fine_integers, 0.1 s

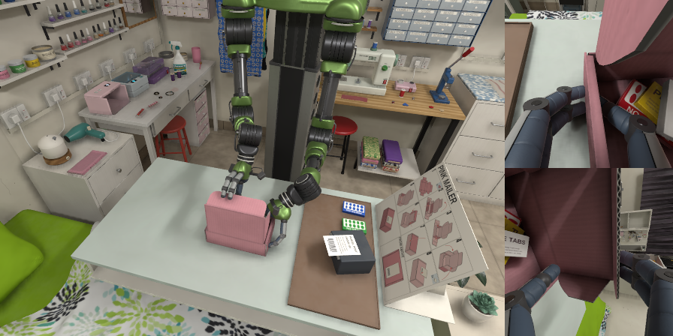R 715 79 482, 93 9 -36, 36 3 93, 75, tips 0 -47 146, 12 45 146, -12 46 146. L 708 220 334, 73 1 -68, 2 -100 0, 3, tips 0 11 144, 12 -11 145, -12 -8 144. Base. Camera 1283 421 1156, -70 -33 -63, -43 90 2
71492,7875,48199,14145,15567,10767,7515,0,-4718,14561,1152,4462,14644,-1151,4553,14649,70804,22023,33449,-28751,-246,-12516,317,0,1077,14444,1151,-1071,14517,-1152,-830,14449,0,0,0

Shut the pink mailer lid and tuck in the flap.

73765,8167,48647,15388,16936,9506,7544,0,-4741,14561,1152,4439,14646,-1152,4663,14647,70792,22062,33072,-28817,-190,-12469,0,0,-1517,12946,1152,1084,13385,-1151,1067,13548,3,-23,1
